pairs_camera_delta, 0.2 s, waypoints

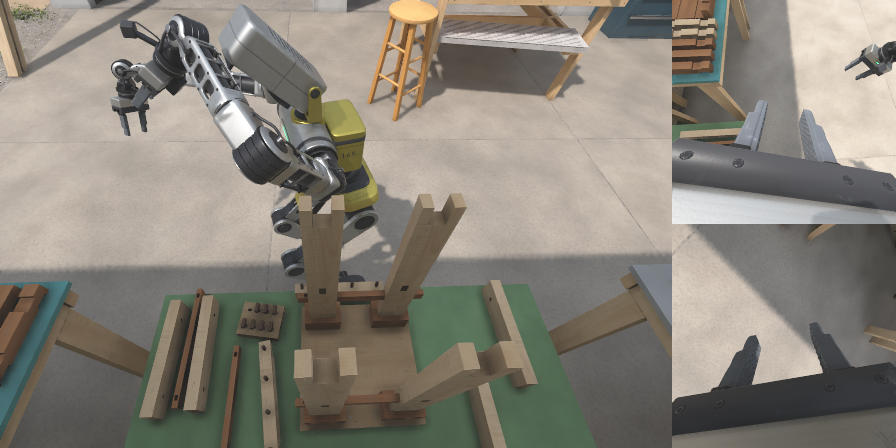R -755 -353 1201, -12 85 52, -41 43 -80, 59. L -446 -295 742, -75 36 55, 17 -71 69, 39. Base. Camera 1194, 3 -57 -82

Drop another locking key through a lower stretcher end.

R: position x=+0 y=+1 z=-1 | L: position x=-4 y=+67 z=+54 rotation rx=-0.4 ry=+8.4 rz=-8.6 | base forward=+0 left=+0 turn_left=+0.0
